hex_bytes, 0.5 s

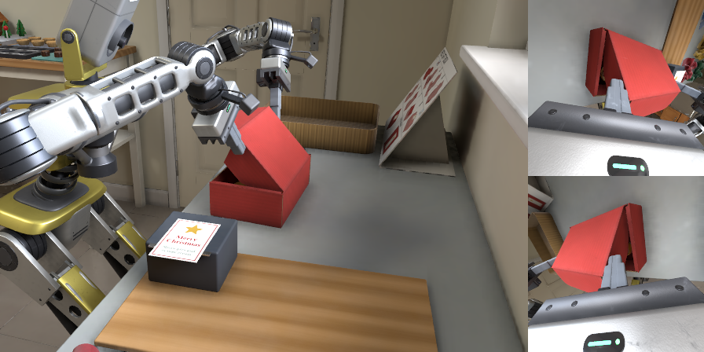R -43 318 860, 33 84 44, -26 53 -81, 0. L 34 318 1085, 0 84 -55, -29 -53 -80, 0. Base. Camera 480, 1 40 92, 100 -2 0

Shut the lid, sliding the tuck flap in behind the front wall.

7D984080081F79E7F3FFF7DC7CC8067E4794801FFF800800800
